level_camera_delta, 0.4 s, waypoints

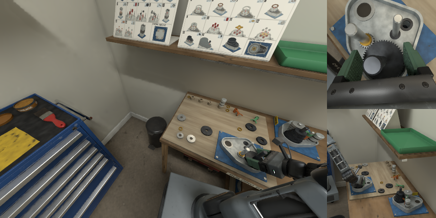R 439 533 195, -36 71 61, 86 0 51, 75. Base. Camera 1408, 0 72 69, 100 0 0

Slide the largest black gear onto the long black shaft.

R500506499500500500510 B500500500
